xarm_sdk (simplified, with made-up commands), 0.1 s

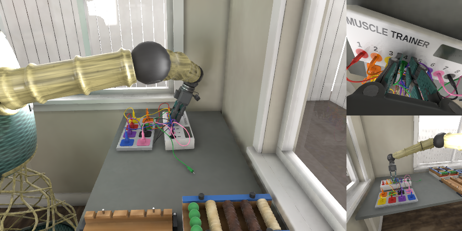R 798 32 86, -38 11 -92, -31 -95 1, 21. Camera 391 -962 574, 34 85 -41, 93 -38 -2
arm.set_servo_cartesian([797.5, 32.0, 85.7, 179.4, 23.2, -18.0])
arm.set_gripper_position(158)

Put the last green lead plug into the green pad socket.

arm.set_servo_cartesian([797.8, 31.7, 106.2, 179.4, 23.1, -18.0])
